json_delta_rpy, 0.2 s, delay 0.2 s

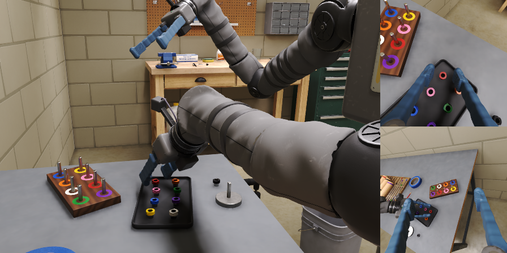R 415 -529 1154, 73 40 -55, 33 -92 -24, 124. L 454 -310 887, 20 -67 -72, -96 -29 0, 40. Camera 610 348 1208, -32 -90 -30, -94 34 0

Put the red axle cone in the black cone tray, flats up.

{"left": {"position": {"x": -4.8, "y": 15.8, "z": 30.1}}}
